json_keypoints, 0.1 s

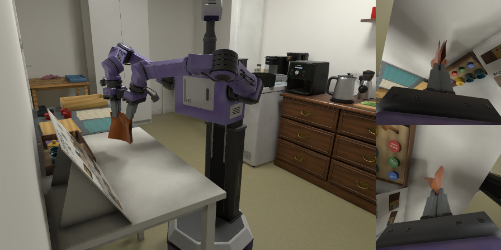R 467 -185 185, 0 0 -100, -98 -22 0, 6. L 449 -109 190, 8 -38 -92, 98 22 0, 3. Base. Camera 1077 823 503, -69 -65 -31, -69 73 1
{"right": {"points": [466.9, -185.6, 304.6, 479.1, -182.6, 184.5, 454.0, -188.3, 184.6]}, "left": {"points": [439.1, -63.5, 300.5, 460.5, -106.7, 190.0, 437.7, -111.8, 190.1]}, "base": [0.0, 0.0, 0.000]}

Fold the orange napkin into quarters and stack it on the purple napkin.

{"right": {"points": [466.9, -185.6, 304.6, 477.5, -183.0, 184.6, 455.7, -187.9, 184.6]}, "left": {"points": [439.2, -63.5, 300.6, 459.4, -106.9, 190.0, 438.9, -111.5, 190.1]}}
